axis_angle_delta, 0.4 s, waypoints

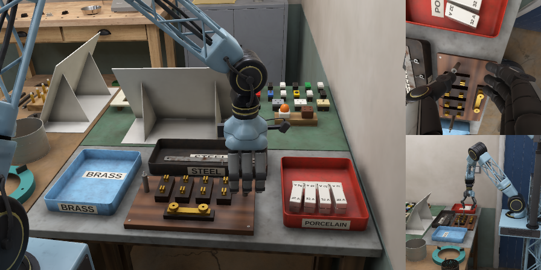R 517 -360 101, 0 0 -100, -98 -17 0, 62, tips 0 -51 176, 30 35 178, 0 35 178, -30 35 178. Camera -278 -450 686, 84 20 -50, 20 -98 -6

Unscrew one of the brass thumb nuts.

position: -1.7 3.4 0.0; rotation: 0.00 0.00 -1.00 45.2; gripper: 3.9; thumb: 0.0 1.8 0.0; index: 0.0 -0.7 0.0; middle: 0.0 -0.7 0.0; ring: 0.0 -0.7 0.0
